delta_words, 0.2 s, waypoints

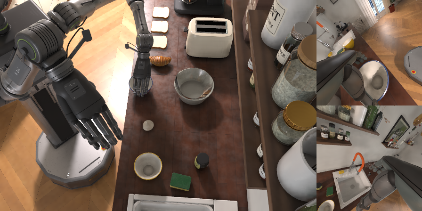R -148 683 364, 14 99 1, 58 -8 -81, 114, tips 18 -13 147, 25 124 148, 5 125 149, -15 125 145, -33 123 122. L -116 1373 961, 0 100 0, 16 0 99, 114, tips 18 31 136, 25 -141 137, 5 -142 138, -15 -142 134, -33 -137 112. Camera 1449, -1 86 51, 100 1 0

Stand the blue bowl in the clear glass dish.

R right 1 tipaway 0t500500500r500500500 L left 1 down 9 tipaway 0t500498500i500500501m500500500r500500500l500499499
